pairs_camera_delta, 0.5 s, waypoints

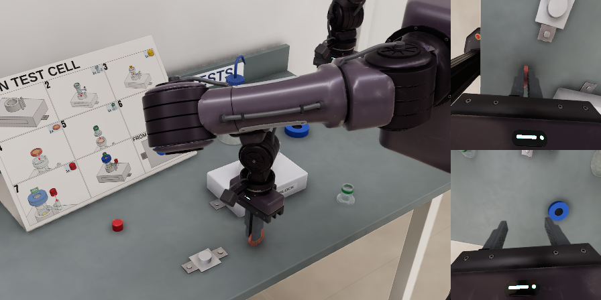R 271 -141 1418, -3 83 56, -81 -35 47, 67. L 59 174 1185, -3 83 56, -69 -42 59, 6. Base. Camera 844, 3 -83 -56

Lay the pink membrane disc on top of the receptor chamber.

R: position x=+0 y=+0 z=+0 | L: position x=+1 y=-27 z=-11 rotation rx=-3.0 ry=-3.6 rz=-3.9 grip=+1 | base forward=+0 left=+0 turn_left=+0.0
